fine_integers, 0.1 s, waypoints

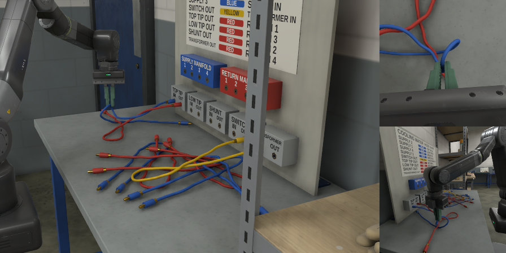R 508 372 75, -2 -6 -100, -94 33 0, 6. Base. Camera 60 -1128 498, 44 84 -31, 89 -46 1
50791,37197,7511,17854,-25168,619,625,0,0,0

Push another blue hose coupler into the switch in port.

52013,40587,5611,18049,-25035,579,425,-19,-2,4
